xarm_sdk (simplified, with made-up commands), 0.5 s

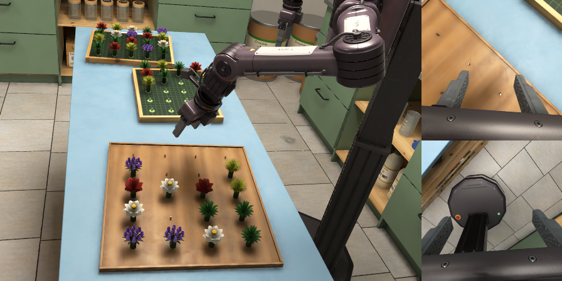R 307 -155 205, 0 0 -100, 0 -100 0, 110. L 389 447 108, 40 -13 -91, -31 -95 0, 62. Base. Camera -7 1368 780, 27 -77 -57, -90 -42 14
right.set_servo_cartesian([307.4, -154.7, 205.3, 179.9, 0.1, 0.0])
right.set_gripper_position(850)
left.set_servo_cartesian([388.9, 447.0, 107.7, -179.9, -24.8, -18.1])
left.set_gripper_position(480)
base.move(0.0, 0.0, 0.0)

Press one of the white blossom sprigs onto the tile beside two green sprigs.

right.set_servo_cartesian([307.5, -154.8, 205.2, 179.9, 0.1, 0.0])
left.set_servo_cartesian([339.6, 563.9, 103.3, -180.1, -24.9, -19.1])
base.move(0.1, -0.1, 0.0)
